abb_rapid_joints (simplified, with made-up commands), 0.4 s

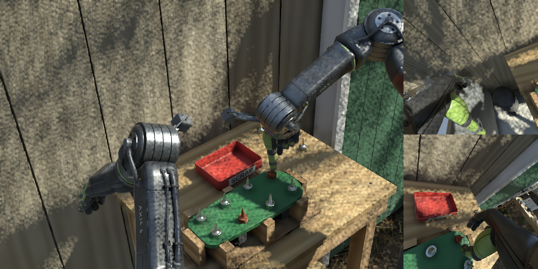R joints 124 30 -118 109 -88 102 -39, 445 -204 132, -1 0 -100, 32 -95 0, 41, tips 15 19 124, 24 74 126, 6 75 125, -9 40 66, -22 39 60. L joints 91 39 -54 93 63 -101 43, 550 204 257, 0 0 -100, -100 0 0, 96, tips 15 12 123, 21 -106 124, 4 -106 125, -13 -107 122, -28 -104 102. Torso joints 349. Base. Camera 32 691 918, 46 -67 -59, -85 -53 -6
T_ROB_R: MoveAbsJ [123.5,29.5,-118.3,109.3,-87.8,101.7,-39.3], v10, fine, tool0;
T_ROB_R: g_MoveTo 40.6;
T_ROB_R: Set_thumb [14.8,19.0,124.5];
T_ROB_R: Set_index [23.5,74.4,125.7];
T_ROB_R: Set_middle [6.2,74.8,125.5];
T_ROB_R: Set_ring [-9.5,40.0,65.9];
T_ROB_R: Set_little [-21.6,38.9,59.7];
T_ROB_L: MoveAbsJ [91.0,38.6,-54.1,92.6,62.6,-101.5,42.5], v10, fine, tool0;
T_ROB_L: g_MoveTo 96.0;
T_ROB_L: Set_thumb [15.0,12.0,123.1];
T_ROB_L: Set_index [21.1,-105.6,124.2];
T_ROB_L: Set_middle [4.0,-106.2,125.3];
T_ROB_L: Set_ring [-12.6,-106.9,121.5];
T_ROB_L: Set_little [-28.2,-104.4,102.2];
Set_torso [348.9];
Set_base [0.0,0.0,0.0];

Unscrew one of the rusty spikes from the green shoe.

T_ROB_R: MoveAbsJ [120.9,19.9,-124.2,85.8,-61.3,109.8,-6.7], v300, fine, tool0;
T_ROB_R: g_MoveTo 25.2;
T_ROB_R: Set_thumb [15.3,26.5,123.5];
T_ROB_R: Set_index [23.5,68.5,124.7];
T_ROB_R: Set_middle [6.1,69.7,124.5];
T_ROB_R: Set_little [-21.4,38.9,59.9];
T_ROB_L: MoveAbsJ [91.2,38.5,-54.1,92.6,62.6,-101.6,42.5], v10, fine, tool0;
Set_torso [348.0];
Set_base [-0.1,-0.1,0.0];
